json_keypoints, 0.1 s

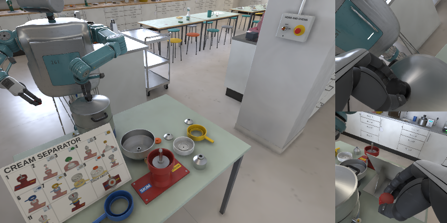R 483 -120 362, -17 47 -87, 94 35 0, 20, tips 15 28 125, 21 63 126, 4 63 125. L 429 95 302, -1 -1 -100, 99 12 -1, 28, tips 16 -23 124, 21 -67 125, 3 -66 125. Base. Camera 1406 126 824, -75 33 -57, 40 92 0
{"right": {"points": [503.1, -175.6, 465.8, 464.0, -126.6, 361.5, 501.3, -112.9, 361.6], "thumb": [14.6, 28.4, 124.6], "index": [20.9, 63.0, 125.9], "middle": [4.0, 63.3, 124.8]}, "left": {"points": [429.8, 96.5, 422.5, 453.2, 98.0, 302.3, 405.0, 92.2, 302.7], "thumb": [15.7, -23.0, 124.0], "index": [20.6, -67.1, 125.1], "middle": [3.1, -65.8, 125.0]}, "base": [0.0, 0.0, 0.000]}

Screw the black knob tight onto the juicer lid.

{"right": {"points": [503.1, -175.8, 465.0, 470.8, -124.2, 360.8, 494.4, -115.5, 360.8], "thumb": [16.2, 45.1, 119.8], "index": [20.4, 49.9, 121.8], "middle": [4.2, 59.2, 123.3]}, "left": {"points": [429.9, 95.8, 421.5, 445.6, 90.2, 301.5, 414.1, 101.6, 301.5], "thumb": [15.8, -52.9, 114.0], "index": [20.0, -46.7, 118.0], "middle": [4.1, -55.1, 120.9]}, "base": [-0.2, 0.2, 0.000]}
